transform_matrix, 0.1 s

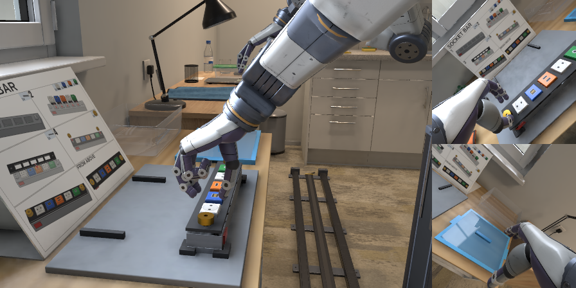R 309 -410 236, 0 0 -100, 100 0 0, 96, tips 15 -12 123, 21 106 124, 4 106 125, -13 107 122, -28 104 102. L 370 215 107, 0 0 -100, -98 20 0, 34, tips 16 -22 124, 24 -70 125, 7 -71 125, -10 -41 65, -21 -39 59. Base. Camera 275 823 368, 13 -95 -28, -99 -14 0
right matrix: 0.000 1.000 0.000 0.309 1.000 0.000 0.000 -0.410 0.000 0.000 -1.000 0.236; gripper: 0.096; thumb: 0.015 -0.012 0.123; index: 0.021 0.106 0.124; middle: 0.004 0.106 0.125; ring: -0.013 0.107 0.122; little: -0.028 0.104 0.102
left matrix: -0.201 -0.979 0.003 0.370 -0.979 0.201 -0.001 0.215 0.000 -0.003 -1.000 0.107; gripper: 0.034; thumb: 0.016 -0.022 0.124; index: 0.024 -0.070 0.125; middle: 0.007 -0.071 0.125; ring: -0.010 -0.041 0.065; little: -0.021 -0.039 0.059
base: 0.000 0.000 0.000

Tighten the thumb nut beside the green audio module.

left matrix: -0.119 -0.993 0.003 0.368 -0.993 0.119 -0.001 0.161 0.001 -0.003 -1.000 0.111; index: 0.024 -0.071 0.125
